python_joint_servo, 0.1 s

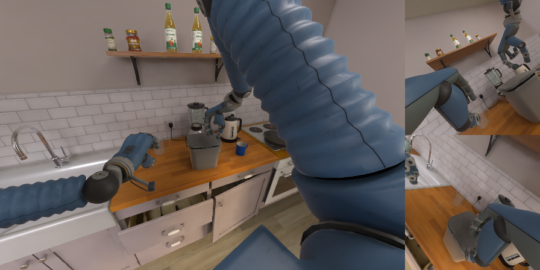R joints 139 -7 -45 106 -92 49 81, 664 -515 293, -1 0 -100, 99 11 -1, 42, tips 27 42 197, 41 110 199, 11 109 199, -18 65 105. L joints 89 24 78 117 -3 59 -83, 691 -156 277, 58 -39 -72, -60 40 -69, 44, tips 26 -40 198, 37 -109 200, 7 -110 199, -22 -111 194. Torso joints 383. Camera 98 -53 675, 73 -49 -47, -55 -83 0
right.servo_j([2.433, -0.124, -0.787, 1.859, -1.599, 0.849, 1.421])
right.gripper.move(0.042)
right.move_thumb(0.027, 0.042, 0.197)
right.move_index(0.041, 0.110, 0.199)
right.move_middle(0.011, 0.109, 0.199)
right.move_ring(-0.018, 0.065, 0.105)
left.servo_j([1.559, 0.417, 1.355, 2.036, -0.050, 1.021, -1.442])
left.gripper.move(0.044)
left.move_thumb(0.026, -0.040, 0.198)
left.move_index(0.037, -0.109, 0.200)
left.move_middle(0.007, -0.110, 0.199)
left.move_ring(-0.022, -0.111, 0.194)
torso.move(0.383)

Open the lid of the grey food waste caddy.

right.servo_j([2.529, -0.079, -0.707, 2.074, -1.271, 0.844, 1.017])
right.gripper.move(0.043)
right.move_thumb(0.026, 0.042, 0.198)
left.servo_j([1.559, 0.416, 1.355, 2.036, -0.049, 1.021, -1.442])
left.move_middle(0.007, -0.109, 0.199)
left.move_ring(-0.022, -0.112, 0.194)
